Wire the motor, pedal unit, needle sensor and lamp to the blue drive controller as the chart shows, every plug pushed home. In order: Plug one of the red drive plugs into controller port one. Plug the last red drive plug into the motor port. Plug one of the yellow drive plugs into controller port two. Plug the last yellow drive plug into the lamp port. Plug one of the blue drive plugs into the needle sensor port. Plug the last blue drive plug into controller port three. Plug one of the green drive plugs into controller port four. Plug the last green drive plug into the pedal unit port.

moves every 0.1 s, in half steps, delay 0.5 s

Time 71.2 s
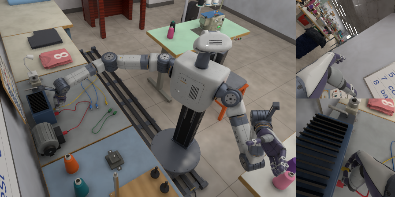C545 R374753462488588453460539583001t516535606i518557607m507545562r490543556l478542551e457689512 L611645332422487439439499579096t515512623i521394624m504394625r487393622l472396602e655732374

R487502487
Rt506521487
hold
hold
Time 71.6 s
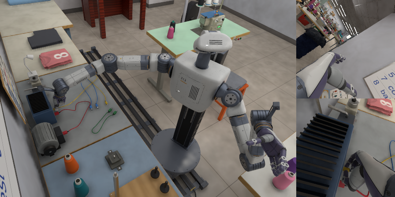C545 R373753462488588455462538584000t515536606i519557607m507545563r490543556l478542551e457689508 L611645332422487440439499579096t515512623i521394624m504394625r487393622l472396602e655732374

hold
hold
R496500494
R500500498500500500500t505516491i503484490
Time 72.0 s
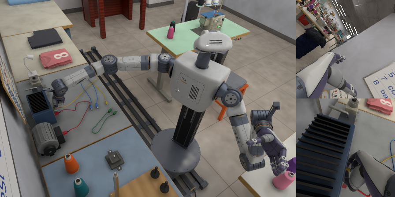C545 R372753461488588455463539585000t514536605i518557608m507545563r490543556l478542551e457690506 L611645332422487440439499579096t515512623i521394624m504394625r487393622l472396602e655732374

R502500500t501506497i501494497
Rt500499500i500501500
Rt499497500i499503500
Rt499495500i499505500
Rt501491500i499509499m500499505r500498503l501498503
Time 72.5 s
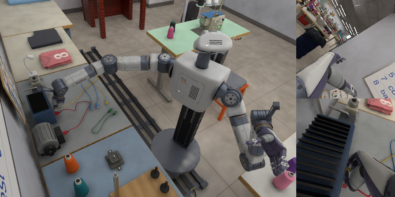C545 R372753461488588454463539585000t514536605i518557608m507545563r490543556l478542551e457690506 L611645332422487439439499579096t515512623i521394624m504394625r487393622l472396602e655732374

Rt503494501i499509500m500498507r500499503l500499503
Ri499505500m500498507r500498507l501498505
R502498502i500500501m499500506r500500504l500499503
R505486510t501500500i500498500r500500504
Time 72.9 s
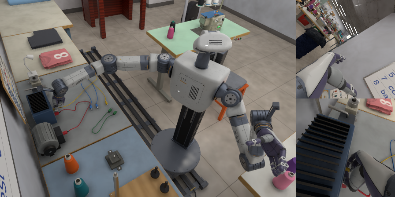C545 R373753461488588454463539585003t514534606i518560608m507545563r490543556l478542551e457689507 L611645332422487439439499579096t515512623i521394624m504394625r487393622l472396602e656732374

R511474519m500501503r500500502l500500502e499476536
R520462530498498500500r500500502e501470560
R528456534494494502500m500500501r500500502e506478581
R533452541486488505500l500500502e514486607
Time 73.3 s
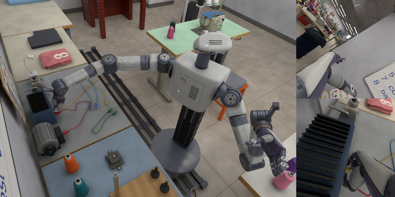C545 R373753461488588455463539585014t516527606i517568608m507543570r490541561l479540555e457689507 L611645332422487439439499579096t515512623i521394624m504394625r487393622l472396602e655732374

R539452539479482506500r500499501e523486618
R543454541475478508500r500499501
R545456538473476508500l501499501
R543456539473476508500
